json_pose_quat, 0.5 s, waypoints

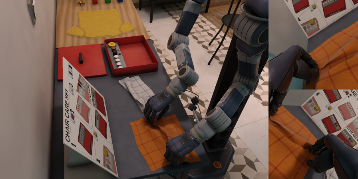R 378 190 801, 16 0 -99, 94 30 15, 22, tips 15 28 124, 22 64 127, 4 65 127, -14 68 124, -31 70 112. L 369 378 799, 20 1 -98, -96 -17 -20, 0, tips 15 -34 125, 20 -48 125, 5 -48 125, -13 -47 122, -28 -49 110. Base. Camera 631 851 1633, -16 -71 -69, -98 20 3
{"right": {"position": [0.378, 0.190, 0.801], "rotation": [0.065, 0.588, 0.805, 0.047], "gripper": 0.022, "thumb": [0.015, 0.028, 0.124], "index": [0.022, 0.064, 0.127], "middle": [0.004, 0.065, 0.127], "ring": [-0.014, 0.068, 0.124], "little": [-0.031, 0.070, 0.112]}, "left": {"position": [0.369, 0.378, 0.799], "rotation": [0.067, -0.763, 0.639, -0.074], "gripper": 0.000, "thumb": [0.015, -0.034, 0.125], "index": [0.020, -0.048, 0.125], "middle": [0.005, -0.048, 0.125], "ring": [-0.013, -0.047, 0.122], "little": [-0.028, -0.049, 0.110]}, "base": [0.000, 0.000, 0.000]}

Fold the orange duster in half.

{"right": {"position": [0.378, 0.191, 0.806], "rotation": [0.017, 0.590, 0.807, 0.008], "gripper": 0.061, "thumb": [0.015, 0.008, 0.125], "index": [0.021, 0.085, 0.125], "middle": [0.004, 0.084, 0.125], "ring": [-0.012, 0.085, 0.121], "little": [-0.028, 0.087, 0.110]}, "left": {"position": [0.371, 0.378, 0.796], "rotation": [0.025, -0.766, 0.641, -0.027], "thumb": [0.019, -0.065, 0.113], "index": [0.019, -0.034, 0.119], "middle": [0.004, -0.042, 0.122], "little": [-0.028, -0.050, 0.110]}}
